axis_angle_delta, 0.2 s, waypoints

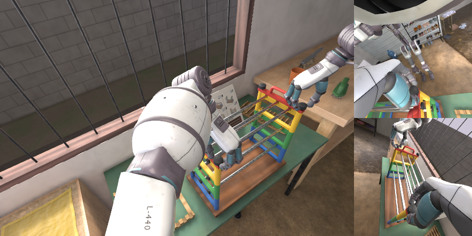R 625 -210 416, -6 -7 -100, 61 79 -9, 27, tips 21 32 154, 34 79 155, 9 80 154. L 623 211 417, 9 3 -100, 93 35 9, 27, tips 22 -33 153, 34 -81 155, 9 -80 155. Base. Camera 364 445 918, 68 -31 -67, -51 -85 -13

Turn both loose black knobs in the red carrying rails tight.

right position: 0.0 0.1 0.0; rotation: 0.02 -0.03 1.00 6.5; gripper: 3.3; thumb: 0.0 -0.3 0.0; index: -0.1 0.4 0.0; middle: 0.0 0.3 0.0
left position: -0.1 0.1 0.0; rotation: 0.02 0.02 1.00 6.6; gripper: 3.4; thumb: 0.0 0.4 0.0; index: 0.0 -0.4 0.0; middle: 0.0 -0.4 0.0
base: 0.0 0.0 0.0
